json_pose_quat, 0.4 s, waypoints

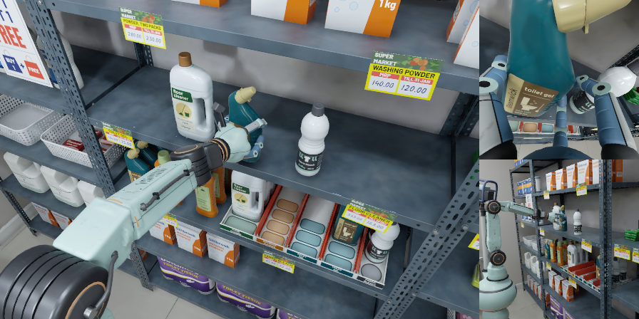R 587 -34 509, 95 -19 -26, -19 -98 0, 73, tips 0 -86 143, 18 15 147, -19 17 148. Base. Camera -69 -287 1071, 66 30 -69, 41 -91 0
{"arm": {"position": [0.587, -0.034, 0.509], "rotation": [0.058, 0.789, -0.077, 0.607], "gripper": 0.073, "thumb": [0.000, -0.086, 0.143], "index": [0.018, 0.015, 0.147], "middle": [-0.019, 0.017, 0.148]}, "base": [0.000, 0.000, 0.000]}

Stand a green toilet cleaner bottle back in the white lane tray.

{"arm": {"position": [0.529, -0.061, 0.484], "rotation": [0.063, 0.789, -0.089, 0.605], "gripper": 0.059, "thumb": [0.000, -0.061, 0.151], "index": [0.010, -0.005, 0.140], "middle": [-0.011, -0.002, 0.141]}}
